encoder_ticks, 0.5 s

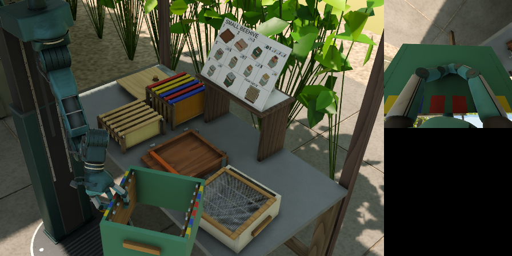R joints 16 34 106 -23 -112 -116, 559 -135 272, 31 22 -93, -9 98 20, 16, tips 0 -4 149, 6 4 152, -32 19 153. Torso joints 696. Base. Camera 1430 -684 1360, -55 57 -61, 72 70 1
2233,2430,3250,1789,779,724,16,0,-4,149,6,4,152,-32,19,153,696,0,0,2048

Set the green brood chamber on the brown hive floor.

2246,2409,3294,1821,794,737,30,0,23,128,-31,-18,113,9,-6,126,697,-108,-16,2243
